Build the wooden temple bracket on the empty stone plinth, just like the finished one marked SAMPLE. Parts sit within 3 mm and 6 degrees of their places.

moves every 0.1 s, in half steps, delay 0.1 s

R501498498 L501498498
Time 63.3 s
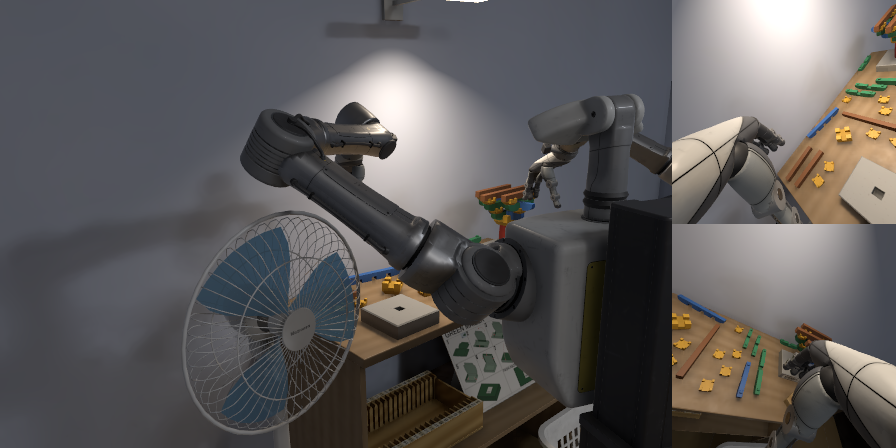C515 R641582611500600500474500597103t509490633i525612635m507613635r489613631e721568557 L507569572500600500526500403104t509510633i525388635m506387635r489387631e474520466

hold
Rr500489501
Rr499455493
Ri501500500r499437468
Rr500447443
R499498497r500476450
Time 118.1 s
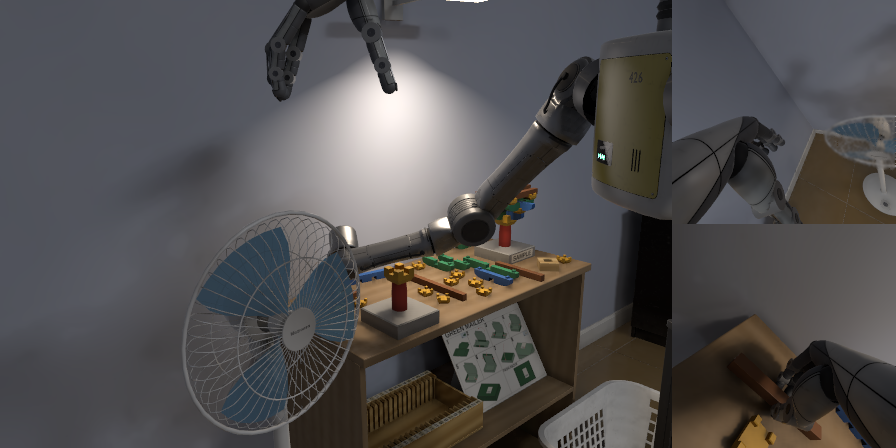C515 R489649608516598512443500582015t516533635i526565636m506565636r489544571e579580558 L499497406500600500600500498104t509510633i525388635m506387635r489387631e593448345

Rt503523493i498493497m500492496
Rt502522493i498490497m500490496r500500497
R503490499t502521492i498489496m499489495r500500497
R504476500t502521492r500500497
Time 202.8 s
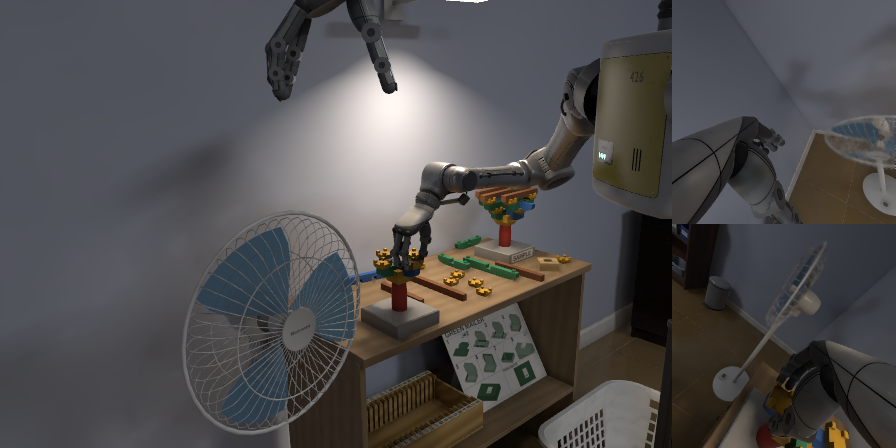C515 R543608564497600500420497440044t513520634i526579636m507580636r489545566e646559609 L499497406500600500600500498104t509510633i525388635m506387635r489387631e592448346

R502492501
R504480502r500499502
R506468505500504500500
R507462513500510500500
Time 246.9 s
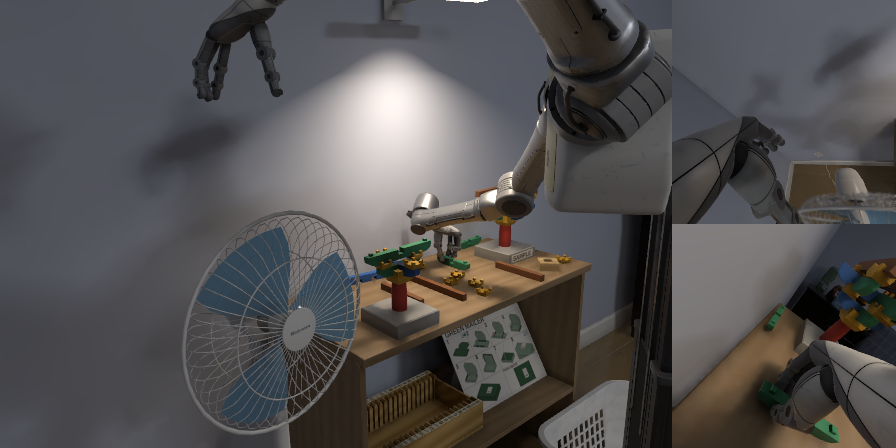C515 R590648688500600500585500553017t515532634i526564636m507566636r489543571e622576606 L462497467500600500594500465104t509510633i525388635m506387635r489387631e531449379

Rt502516496i499497498m499492497r500500497
Rt502523493i498493497m499489496
Rt502522492i498491496m499490495r500500497
R501484498t502521493i498489496m500489495r500500497
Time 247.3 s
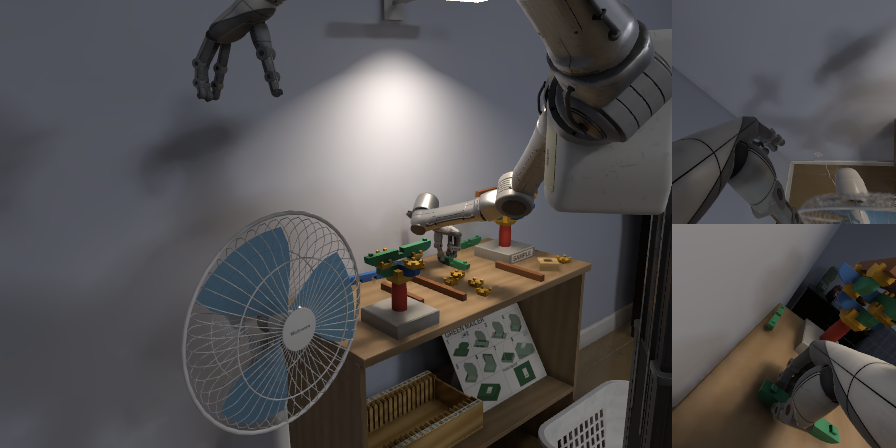C515 R590648688500600500585500553013t516535634i526564635m506564635r489543569e622576606 L462497467500600500594500465104t509510633i525388635m506387635r489387631e531449379

R502468496t502520493r500500497
R503464499t502520493r500500497
R503470499t502521493r500501497
Rt501521493r500501497
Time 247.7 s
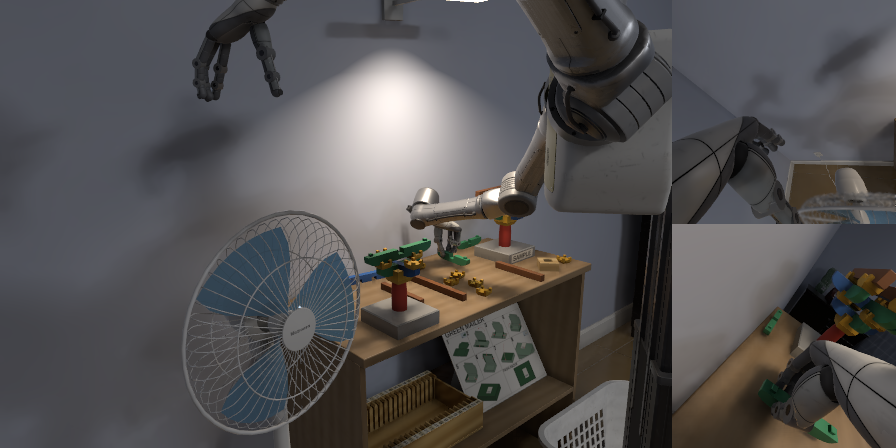C515 R590643688500600500585500553012t516535634i526564635m507564635r489543565e624576606 L462497467500600500594500465104t509510633i525388635m506387635r489387631e531449380

Rt501521493r500501497
R502498496t501521493
Rt501521493r500501498
Rt501521493i498490497
R501496498t501521493r499502499
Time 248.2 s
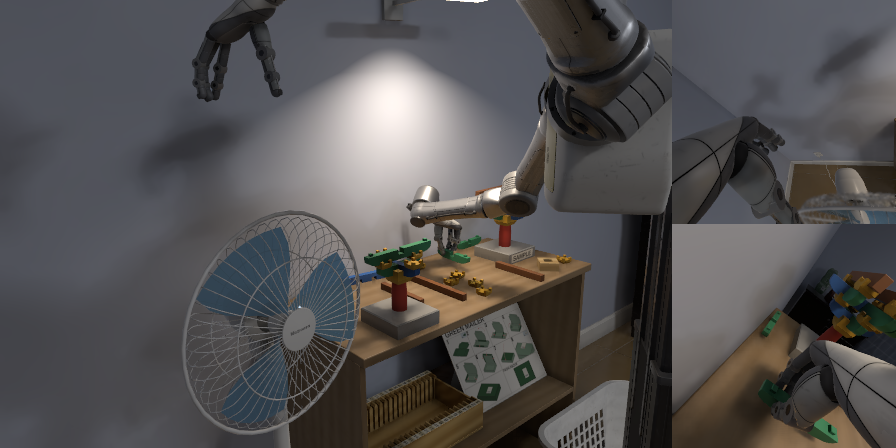C515 R590642688500600500585500553012t516535634i526564635m507564635r489545561e625576606 L462497468500600500594500465104t509510633i525388635m506387635r489387631e531449380

Rt501521493
Rt501521493
R501496498500498500500t501521493
R501482498500492500500t501521493e514494507
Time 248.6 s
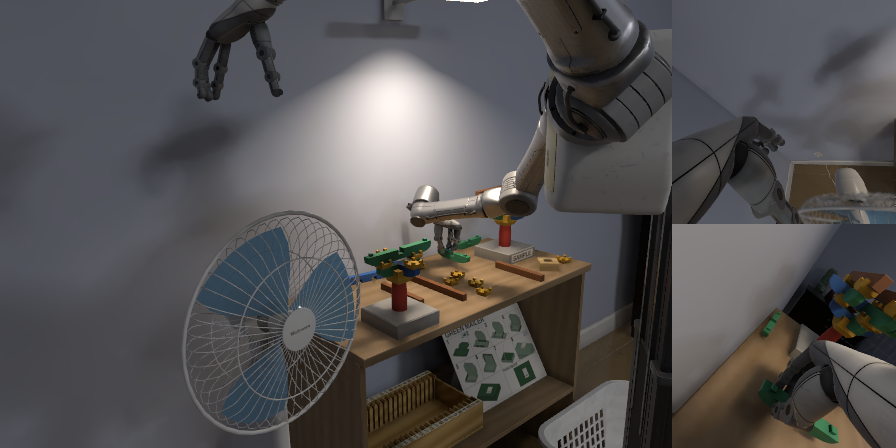C515 R590642688500600500585500553012t516535634i525564635m507564635r488547560e625576606 L462497467500600500594500465104t509510633i525388635m506387635r489387631e531449379

R500462496498486499500t501521493
R499440493497478501500t501521493
R499424488496472500500t501520493
R496412482494466499500t501520493
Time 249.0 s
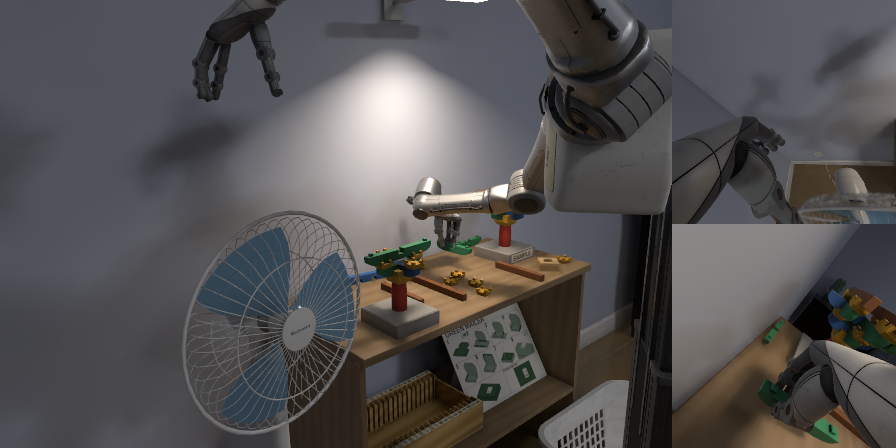C515 R590633687500600499577500564012t516535634i525564635m507564635r488547560e631575607 L462497468500600500594500465104t509510633i525388635m506387635r489387631e531449379

R492404480494464499500t501520493e552476517
R489402477493462501500t501521493e548472520
R488404474493462501500t501521493e541470521
R488406474491462500500t501520493
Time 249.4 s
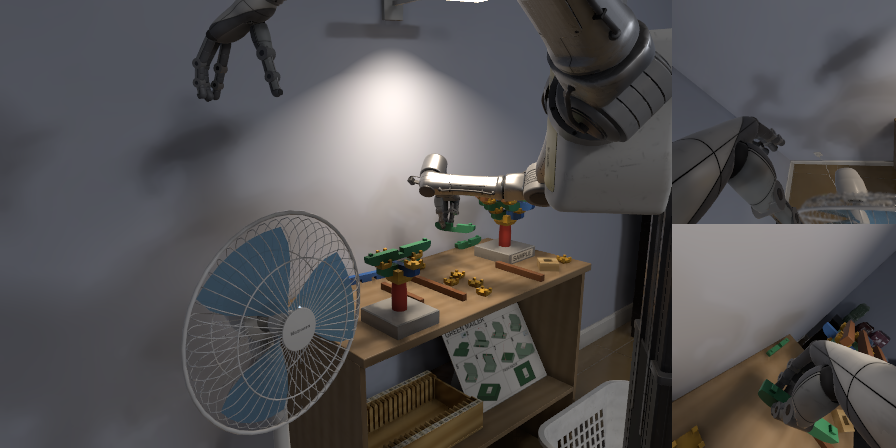C515 R588613682501600495558503582012t516535634i525564635m507564635r488547560e643570610 L462497467500600500594500465104t509510633i525388635m506387635r489387631e531449380

R488406471491462500500t501520493
R486408470492462503500t501520493
R486410470492462503500t500520493
R486410470492462503500t500520493e520462523
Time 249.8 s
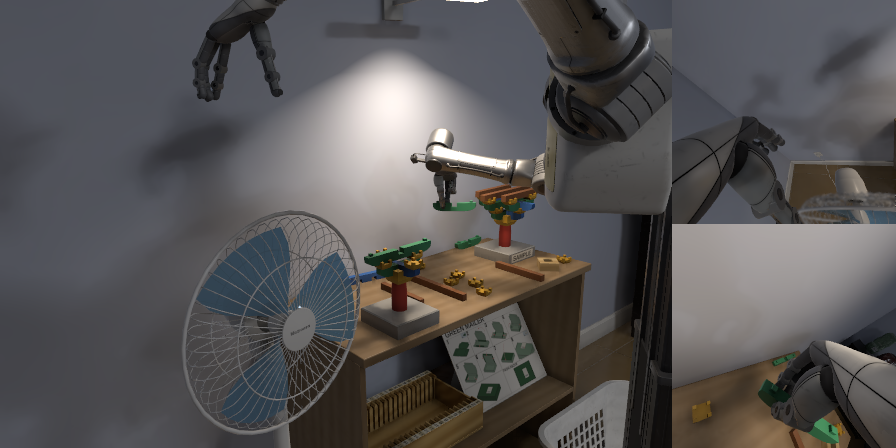C515 R585595677503600491533508594012t516535634i525564635m507564635r488547560e650564614 L462497468500600500594500465104t509510633i525388635m506387635r489387631e531449380

R486412470494462504500t500520493e517462524
R486412470494462504500t500520493e519456525
R484414470494462504500t500520493e527436531
R484416470496462504500t500520493e536416536
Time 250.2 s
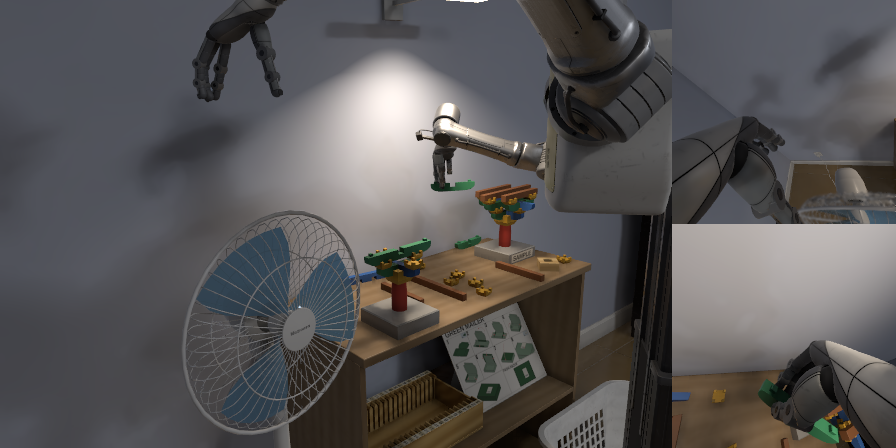C515 R582577670504599488505512599012t516535634i525564635m507564635r488547560e655557618 L462497468500600500594500465104t509510633i525388635m506387635r489387631e531449380

R484418470496462504500t500520493e538406535
R482420469496462504500t500520493e529416528
R480420468495462506500t500520493e514434521
R480422468495462506500t500520493e513434518
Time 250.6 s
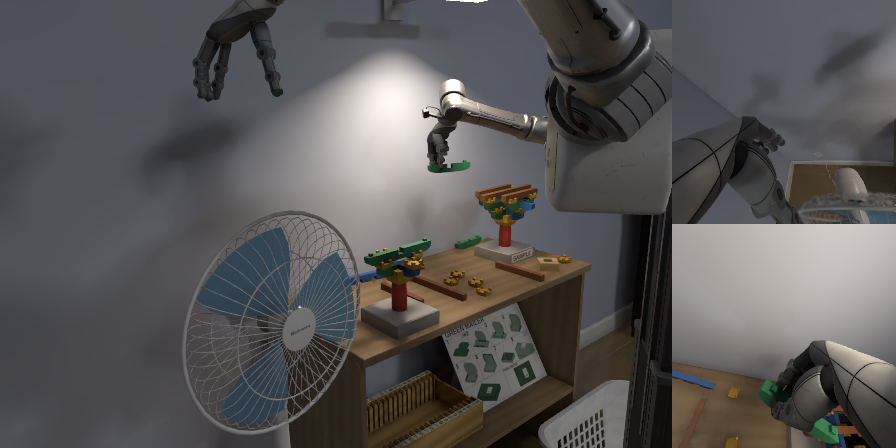C515 R578560664505599487478514596012t516535634i525564635m507564635r488547560e663539625 L463497468500600500594500465104t509510633i525388635m506387635r489387631e531449380

R477422466496464507500t500520493e507436517
R473420464497468505500t500520493
R469416460498474504500t500520493
R461414453499484502500t500520493e472426524
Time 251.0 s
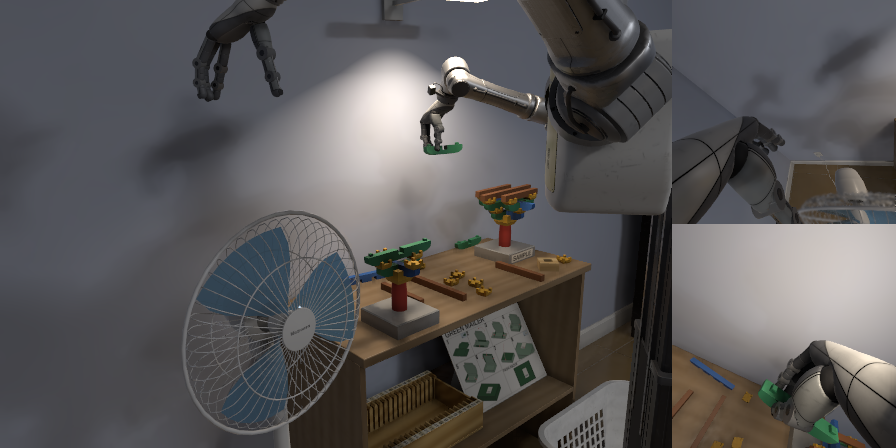C515 R573544657505599486454515587012t516535634i525564635m507564635r488547560e664527628 L462497468500600500594500465104t509510633i525388635m506387635r489387631e531449380

R450416444499492502500t500520493e472396524
R438428435499494502500t500520493e460394522
R432444430501496503500t500520493
R427468427501496503500t500520493
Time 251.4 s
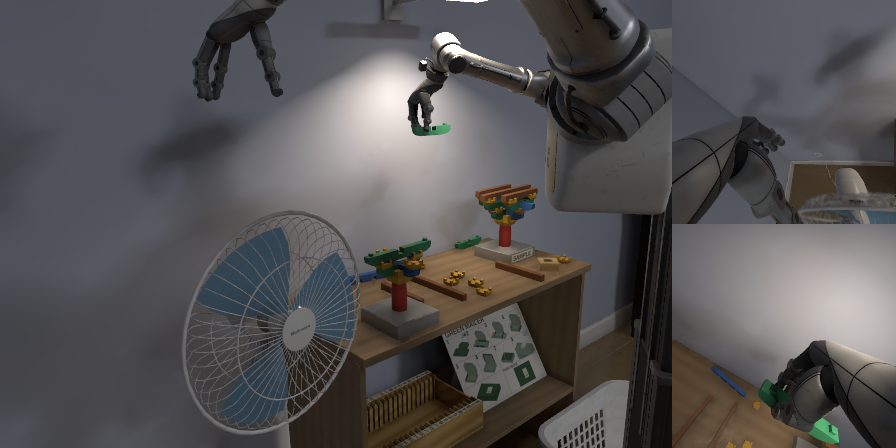C515 R561529645506599487448514584012t516535634i525564635m507564635r488547560e658508633 L462497467500600500594500465104t509510633i525388635m506387635r489387631e531449380

R427488427501496503500t499520493e433446513
R428512426501496503500t499520493e415506518
R428528426503496504500t499520493
R430544425503496504500t499520493
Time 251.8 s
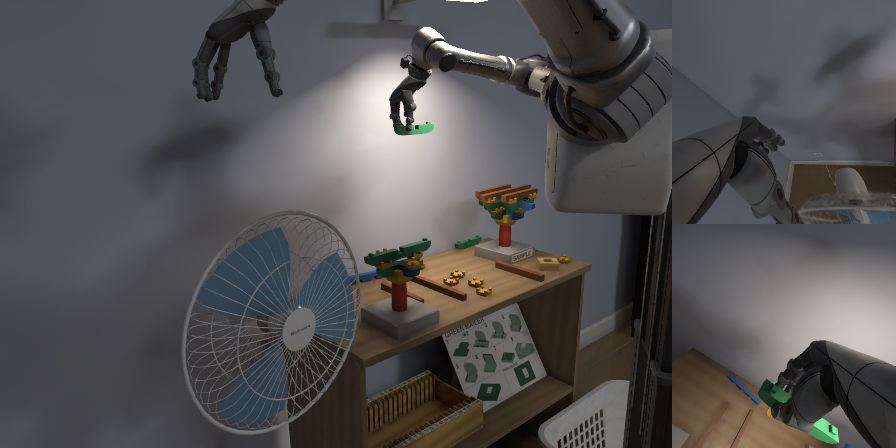C515 R546529630506599489445513583012t516535634i525564635m507564635r488547560e644498636 L462497467500600500594500465104t509510633i525388635m506387635r489387631e531449380

R437554426505496503500t499520493e410558506
R447564427505496503500t499520493e424546500
R456570427505496503500t499520493e427550494 L504498496
R464578430504496502500t499520493e432570488
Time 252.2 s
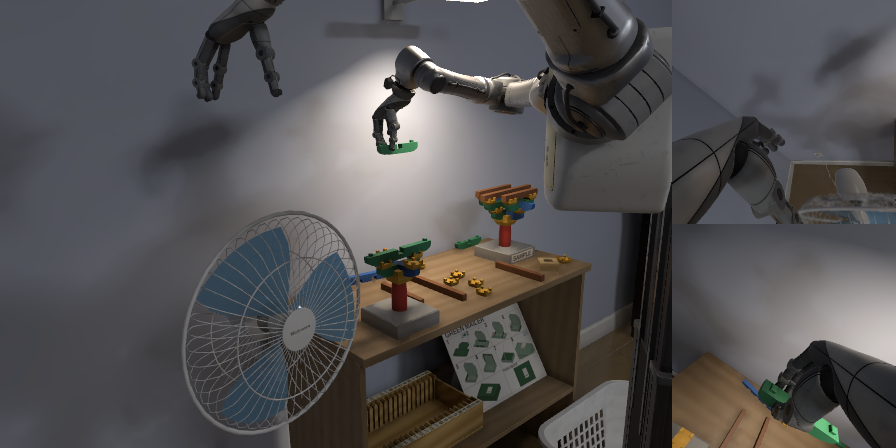C515 R533541615505600493443509581012t516535634i525564635m507564635r488547560e625509637 L462497468500600500594500465104t509510633i525388635m506387635r489387631e531448380

R466582434504496502500t499520493e435578483
R472586436505498503500t499520493e442578477
R476590436505500503500t499520493e447574476
R480590438505500503500t499520493
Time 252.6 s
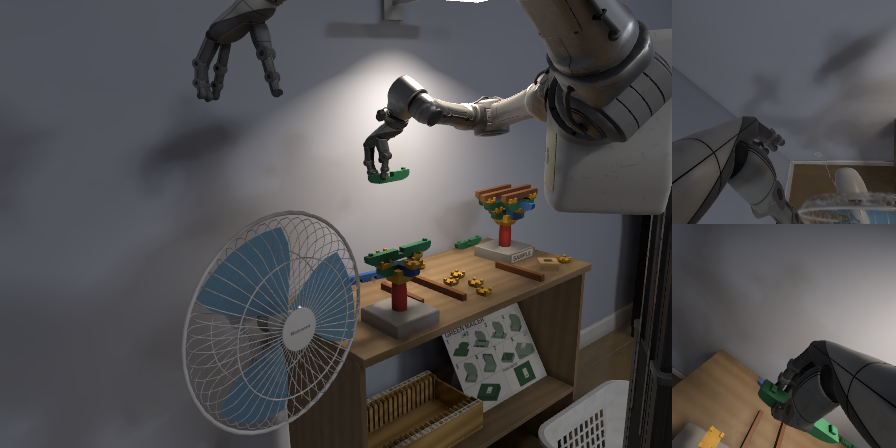C515 R526559601504600497441505581012t516535634i525564635m507564635r488547560e612524634 L462497467500600500594500465104t509510633i525388635m506387635r489387631e531449379

R483590440505500503500t499520493
R487590442505502503500t499520493
R487588446t499520493
R490582453502502501500t499520493
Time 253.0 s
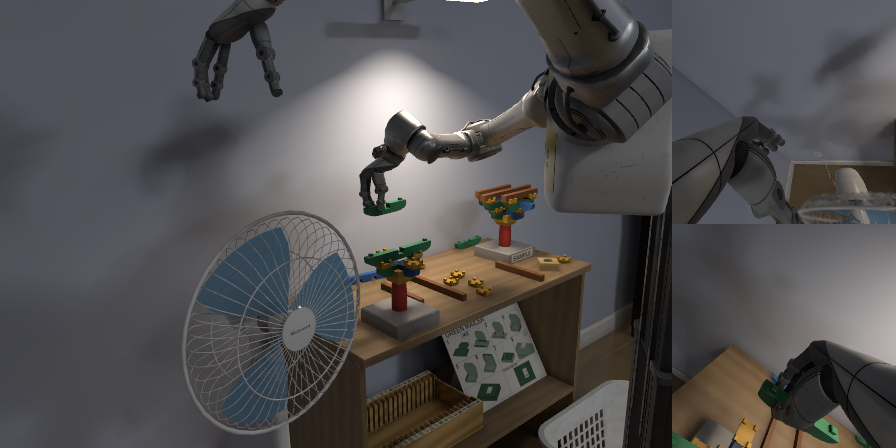C515 R522579589502600500442501581012t516535634i525564635m507564635r488547560e603540627 L462497467500600500594500465104t509510633i525388635m506387635r489387631e531449379

R493570461502502501500t499520493e483544471
R496552473t499520493
R499538484501500503500t498520493
R502520492t498520493
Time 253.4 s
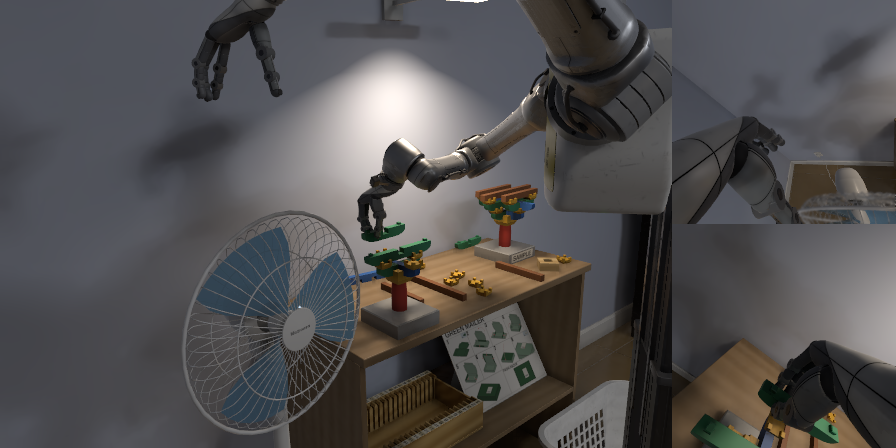C515 R520593582502600501442500582012t516535634i525564635m507564635r488547560e599550621 L462497467500600500594500465104t509510633i525388635m506387635r489387631e531448379

Rt498520493i499491496
R502498501t498520493
Rt498520493
Rt498520493
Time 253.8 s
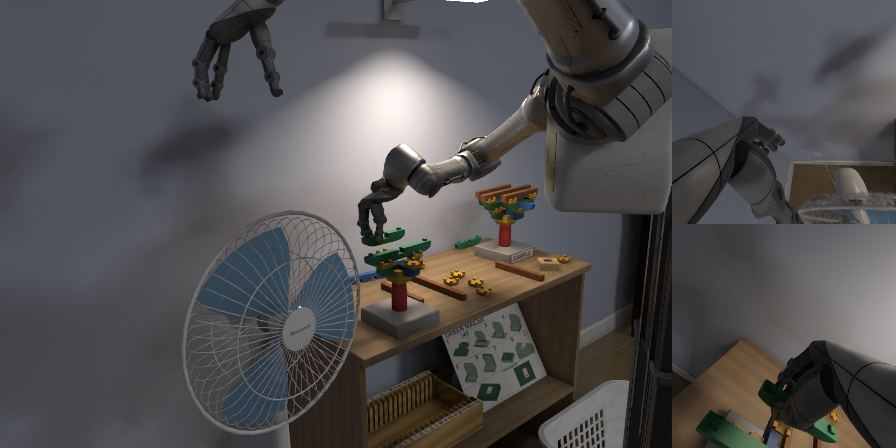C515 R520595581501600502442499582012t516535634i526564635m507564635r488547560e599552620 L462497467500600500594500465104t509510633i525388635m506387635r489387631e531448379

Rt498520493i498491497
R503500499t498520493
R505506498499498502500t498520493
R507512499t498520493
R505514498t498520493
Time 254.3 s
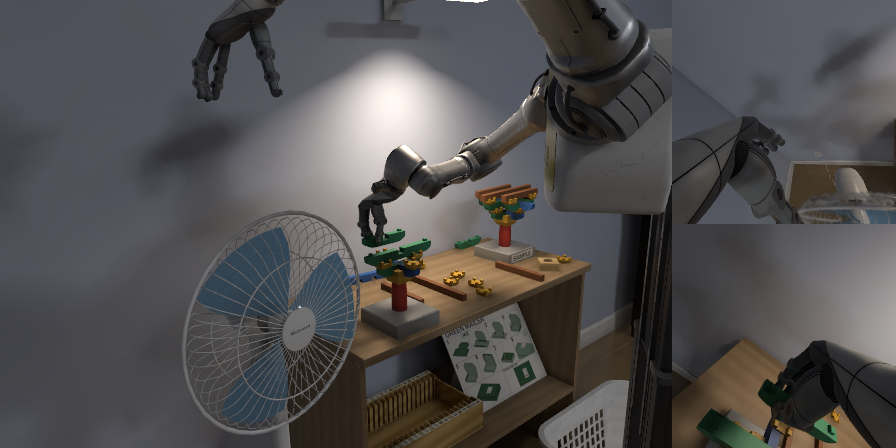C515 R520596581501600501442499581012t516535634i526564635m507564635r488547560e600552620 L462497467500600500594500465104t509510633i525388635m506387635r489387631e531448379

R503512499t498520493
R503512499t498520493
R503512499t498520493
R503512499t498520493
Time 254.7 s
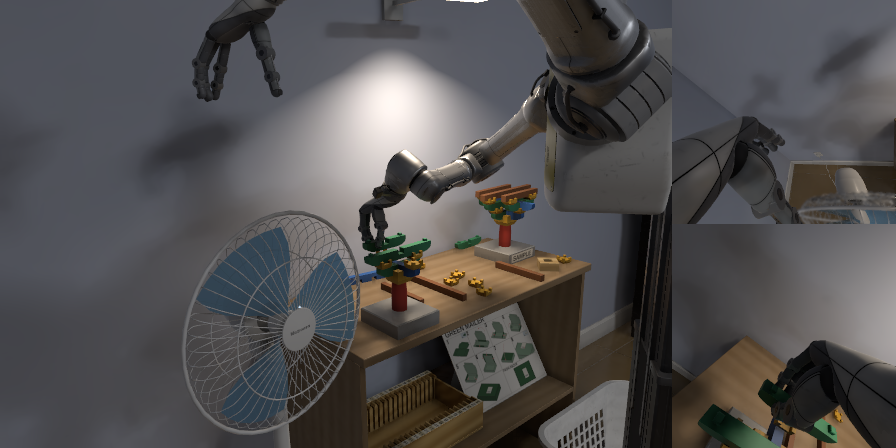C515 R520599581501600501442499581012t516535634i526564635m507564635r488547560e601553619 L462497467500600500594500465104t509510633i525388635m506387635r489387631e531448379

R502508501t498520493
R502506501t498520493
R503506499t498520493
R503506499499500502500t498520493
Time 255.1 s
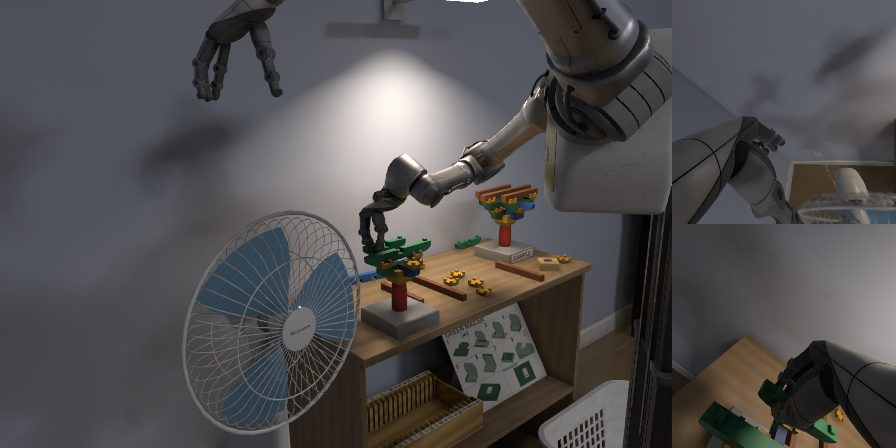C515 R520601581501600501442499581012t516535634i526564635m507564635r488547560e602554619 L462497467500600500594500465104t509510633i525388635m506387635r489387631e531448379

R501504498t498520493
Rt498520493
Rt498520493
Rt498520493i499491497
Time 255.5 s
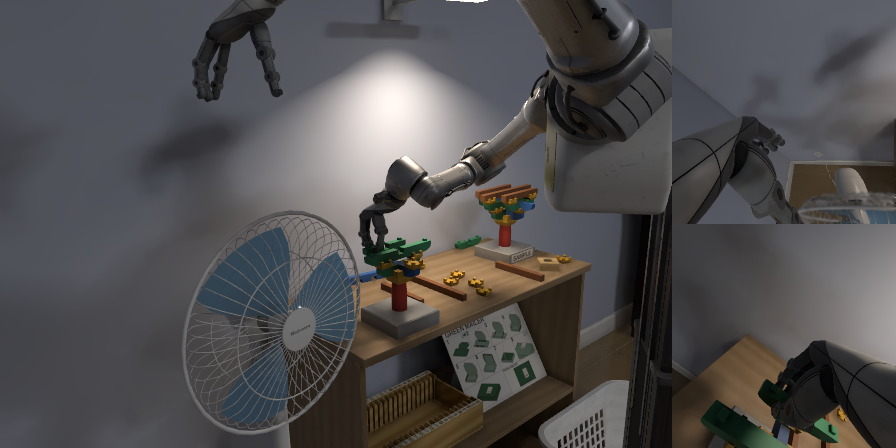C515 R520602581500600501442499581012t516535634i526564635m507564635r488547560e602555619 L462497467500600500594500465104t509510633i525388635m506387635r489387631e531448379

Rt498520493
Rt498511497i499495499m499494498
Rt500501500i499500500m500499500
Rt500499500i499501500m500501500
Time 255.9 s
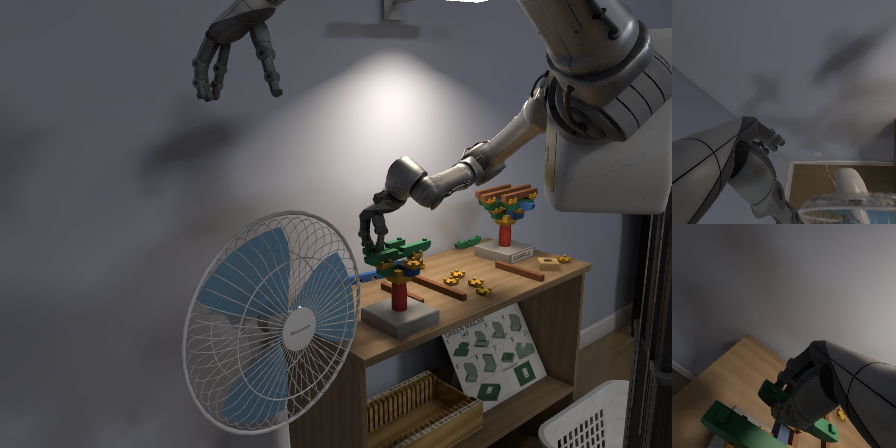C515 R520602581500600501442499581013t516535634i526564635m507565636r488547560e602555619 L462497467500600500594500465104t509510633i525388635m506387635r489387631e531448379

hold
Rt500500499i500501499m500501499
Rt500500499i500501500
Rt499496500i500504500m500504500
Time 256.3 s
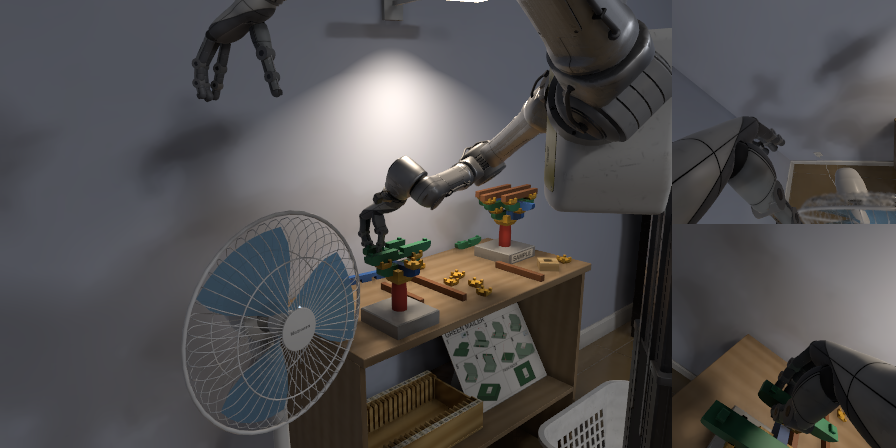C515 R520602581500600501442499581017t516533634i526566635m507566635r488547560e602555619 L462497467500600500594500465104t509510633i525388635m506387635r489387631e531448379

Rt499492500i500508500m500509500r500498505
Rt498490500i500511500m500511500r501497507
Rt499493500r501497507
Rr500499506
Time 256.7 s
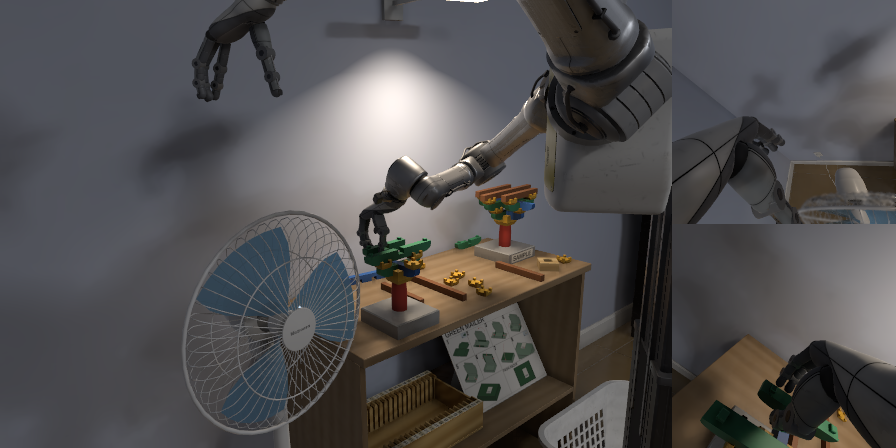C515 R520602581500600501442499581035t514524634i526575635m507576635r489544566e602555619 L462497467500600500594500465104t509510633i525388635m506387635r489387631e531448379

Rr500500504
R503494499i500501500
R504482500
R505464503500502500500e491482509
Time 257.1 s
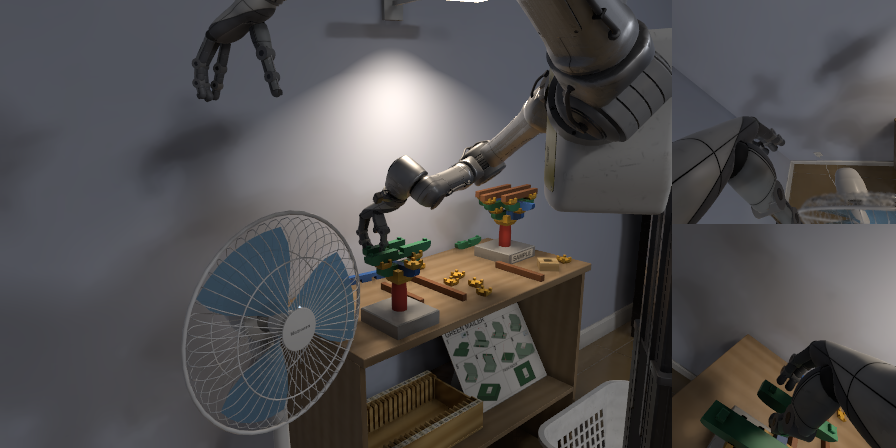C515 R520601581500600501442499581039t514522634i526578635m507578635r489544571e602555619 L462497467500600500594500465104t509510633i525388635m506387635r489387631e531448379

R505448512499504502500e493474514
R509448536497510505500e512472521
R518466572496520509500e546472530
R527488598495526511500e570474531
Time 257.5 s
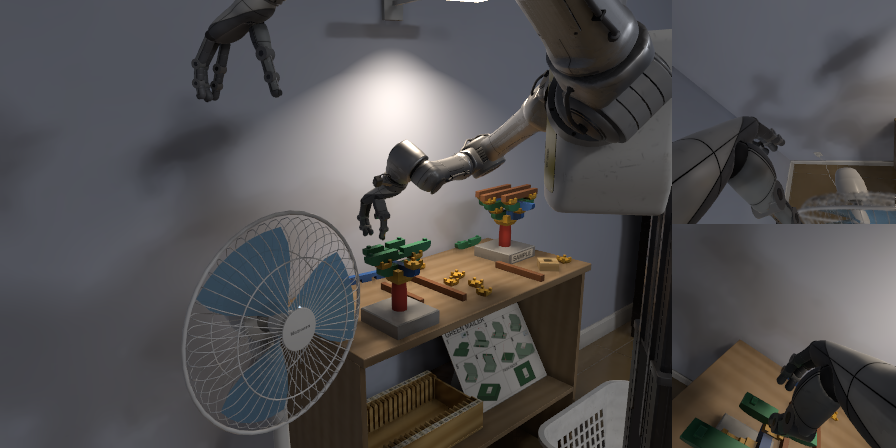C515 R521592586497600499446499584040t514522634i526579635m507578635r489544571e603550622 L462497467500600500594500465104t509510633i525388635m506387635r489387631e531449379

R529504611494528513500e578474528
R532514610495530513500e576476523
R535514609496530512500e568476516
R536512606497530510500e563478514
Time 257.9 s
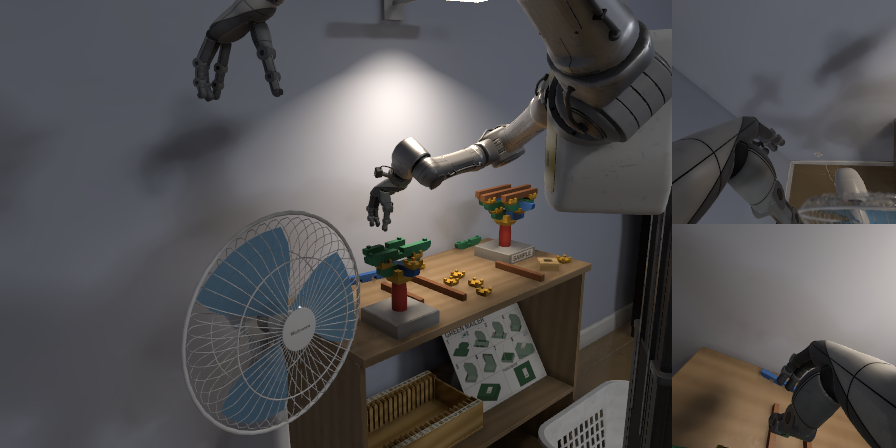C515 R527593609488599496465499594040t514522634i526579635m507578635r489544571e619545628 L463497467500600500594500465104t509510633i525388635m506387635r489387631e531449379

R539512605500532509500e553480511
R542512604503534508500e546482507
R544512600503534508500e540484505
R547514598504534506500e535490502
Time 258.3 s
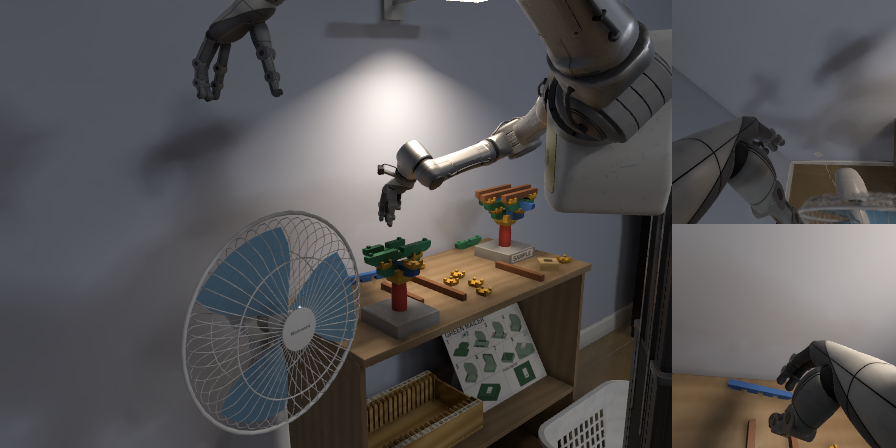C515 R534596632482598499489499599040t514522634i526579635m507578635r489544571e631540631 L462497467500600500594500465104t509510633i525388635m506387635r489387631e531449379

R553518596504536504500e530494499
R554524592504536504500e526500497
R556530589504536504500e521506495
R561536584507538504500e514512494
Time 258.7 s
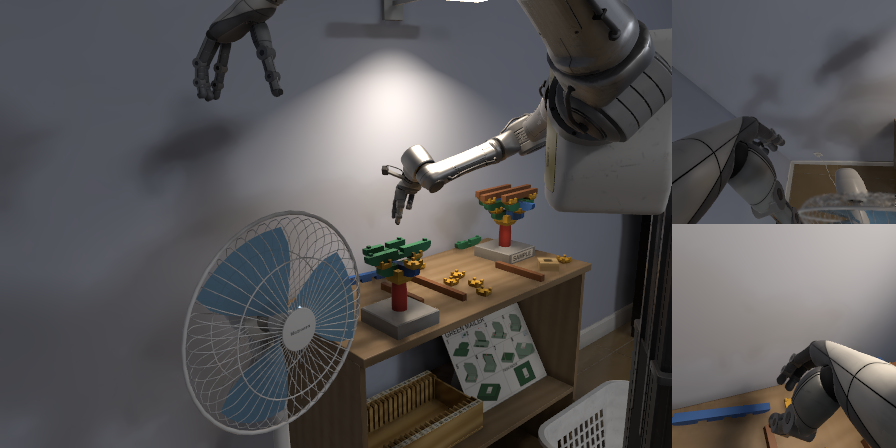C515 R545601653479598506514497599040t514522634i526579635m507578635r489544571e639537631 L462497467500600500594500465104t509510633i525388635m506387635r489387631e531449379

R562538581508538502500
R564544577508536502500
R565548575508536502500
R567550572509536504500e501528489
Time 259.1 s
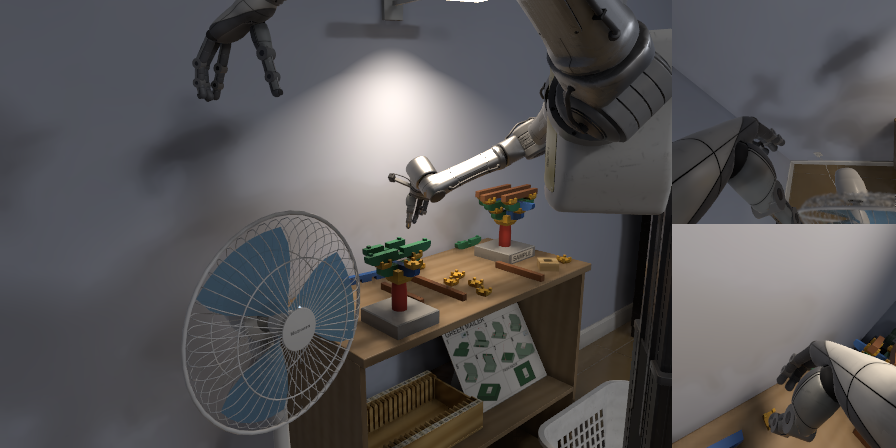C515 R558610671480597516540493591040t514522634i526579635m507578635r489544571e643540630 L462497467500600500594500465104t509510633i525388635m506387635r489387631e531449379

R569550568507536504500e499526488
R570548566507536504500e495528488
R570548565507534504500e493530487
R575546565505528503500e499524488
